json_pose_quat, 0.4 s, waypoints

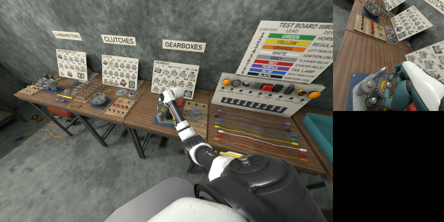R 590 -306 98, 0 0 -100, 98 21 0, 12, tips 17 27 107, 18 65 108, 6 44 64, -10 42 58, -22 42 52. Base. Head -29 46. Camera 63 -43 688, 61 -33 -72, -48 -88 0
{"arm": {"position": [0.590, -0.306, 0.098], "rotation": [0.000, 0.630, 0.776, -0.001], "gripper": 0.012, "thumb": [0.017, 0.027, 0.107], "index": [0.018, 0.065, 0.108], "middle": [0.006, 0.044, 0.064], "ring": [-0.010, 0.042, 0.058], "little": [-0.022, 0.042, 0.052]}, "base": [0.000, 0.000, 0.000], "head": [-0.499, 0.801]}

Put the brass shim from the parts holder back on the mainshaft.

{"arm": {"position": [0.590, -0.306, 0.097], "rotation": [-0.001, 0.630, 0.776, -0.002], "gripper": 0.011, "thumb": [0.017, 0.027, 0.108], "index": [0.018, 0.065, 0.109], "middle": [0.006, 0.044, 0.065], "little": [-0.021, 0.042, 0.053]}}
